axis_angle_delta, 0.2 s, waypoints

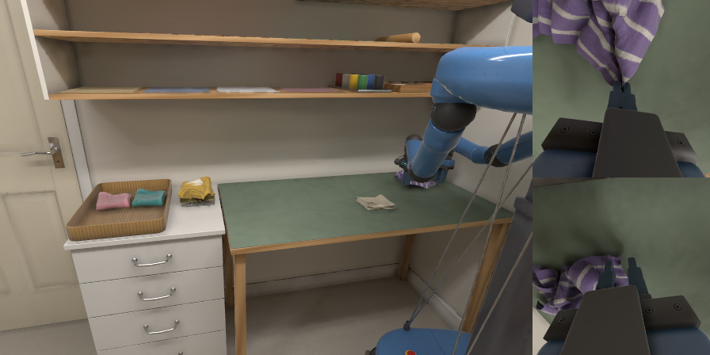R 695 -155 37, 2 1 -100, -94 -34 -2, 23. L 631 49 41, 6 -4 -100, -97 -25 -5, 2. Base. Camera -848 753 620, 93 2 -36, 3 -100 2

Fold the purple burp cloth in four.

right position: 0.2 0.1 0.0; rotation: 0.11 -0.79 -0.61 0.2; gripper: 3.4
left position: 0.0 0.0 0.0; gripper: 0.0
base: 0.0 0.0 0.0
